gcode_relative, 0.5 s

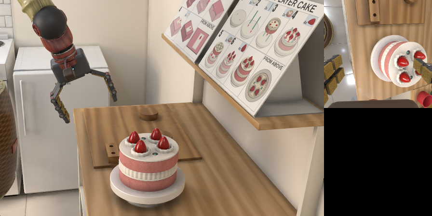R 449 -85 1137, 34 18 -92, 92 13 36, 132. Base. Camera 551 -1205 1611, 8 92 -38, 100 -7 4

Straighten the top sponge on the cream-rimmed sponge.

M2
